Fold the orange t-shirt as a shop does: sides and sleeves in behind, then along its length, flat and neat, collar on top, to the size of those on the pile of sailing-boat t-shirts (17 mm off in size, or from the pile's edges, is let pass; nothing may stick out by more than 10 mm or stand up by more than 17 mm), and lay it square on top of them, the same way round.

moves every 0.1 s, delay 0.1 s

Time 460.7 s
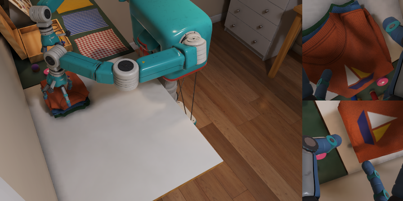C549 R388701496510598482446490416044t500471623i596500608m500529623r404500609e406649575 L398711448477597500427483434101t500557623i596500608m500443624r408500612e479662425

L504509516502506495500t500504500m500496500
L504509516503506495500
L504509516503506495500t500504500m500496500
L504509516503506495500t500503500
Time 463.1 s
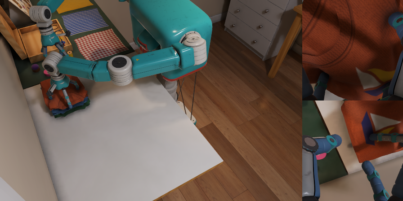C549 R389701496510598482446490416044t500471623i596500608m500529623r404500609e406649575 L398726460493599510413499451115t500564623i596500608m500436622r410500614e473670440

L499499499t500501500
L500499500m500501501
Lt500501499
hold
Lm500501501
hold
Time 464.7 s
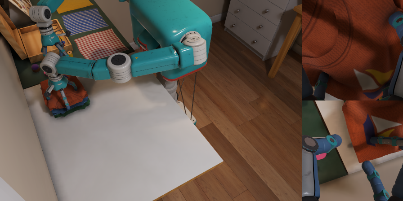C549 R389701496510598482446490416044t500471623i596500608m500529623r404500609e406649575 L396726459493599510412498453116t500565624i596500608m500435623r410500614e472670444

L501494500t500500499
L500493500
L500491499m500499500
L501483497498498503500
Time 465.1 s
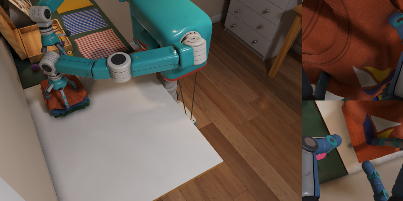C549 R388701496510598482446490416044t500471623i596500608m500529623r404500609e406649575 L396724458493599510412498453114t500565623i596500608m500437623r410500614e472669444

L502476495497496506500
L502481496498496505500t500500501
hold
R500499501
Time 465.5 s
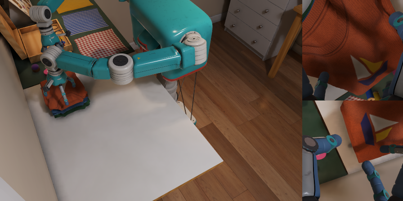C549 R389701496510598482446490416044t500471623i596500608m500529623r404500609e406649575 L396717457486599507415492449116t500565623i596500608m500435623r410500614e474665437

hold
L502498498500499501500
L502492490499494503500
L503486480497489505500
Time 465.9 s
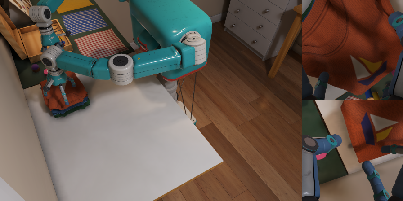C549 R388701496510598482446490416044t500471623i596500608m500529623r404500609e406649575 L396717456485599506415491447116t500565624i596500608m500435623r410500614e474665436

L503482476497486507500
L503482476497485507500
L503483476497485507500
L503483476498486507500
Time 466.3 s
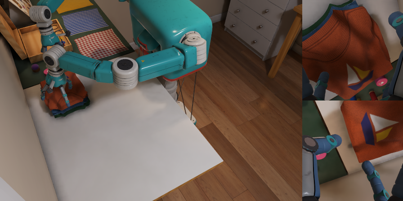C549 R388701496510598482446490416044t500471623i596500608m500529623r404500609e406649575 L397711447477597499428482433116t500565624i596500608m500435623r410500614e479661427

L503483475498486507500
L503484478497487506500
L502489487498491504500
L501495496
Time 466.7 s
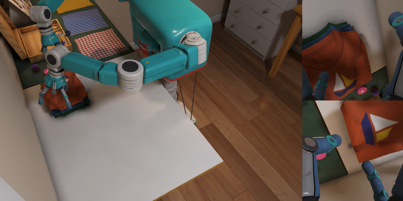C549 R388701496510598482446490416044t500471623i596500608m500529623r404500609e406649575 L398704435467594489447472420116t500565624i596500608m500435623r410500614e483658419

hold
hold
R513496514500497502500
R526494528501495503500
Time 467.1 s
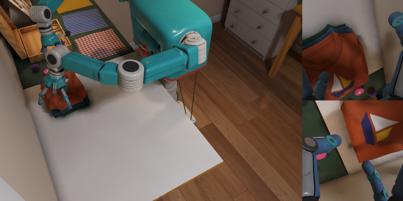C549 R389701496510598482447490416044t500471623i596500608m500529623r404500609e406649575 L398703435467594488448472419116t500565624i596500608m500435623r410500614e484657419

R531493535501494504500
R530493534501493504500e503488536
R530493533501493503500e505488534
R530493533501494503500e506490532
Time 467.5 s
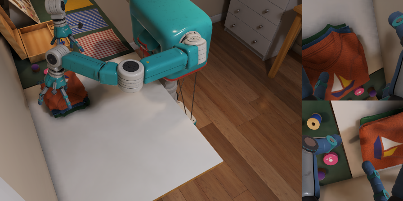C549 R401699511505599484456488411044t500471623i596500608m500529623r404500609e407645590 L398703435467594488448472419116t500565624i596500608m500435623r410500614e484657419

R530493533502494503500e507491530
R530493534502493503500e509491530
R530493534501493503500
R530493533501494503500
